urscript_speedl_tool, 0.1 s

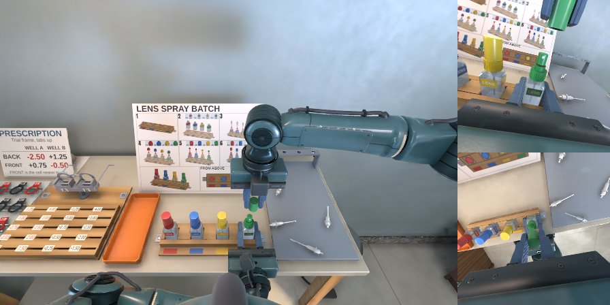R 59 399 291, 0 100 -2, 100 0 1, 22. L 53 513 292, -2 7 100, 100 0 2, 31. Base. Head 0 40. Camera 1361, 0 64 76, 100 0 0

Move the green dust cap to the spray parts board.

speedl(in_tool([0.080, 0.179, -0.034, 0.00, 0.00, 0.00]), a=5) # right
rq_move(226) # right
speedl(in_tool([0.000, 0.000, 0.000, 0.00, 0.00, 0.00]), a=5) # left
rq_move(202) # left
set_base([0.000, 0.000, 0.00])
set_head([0.00, 0.00])
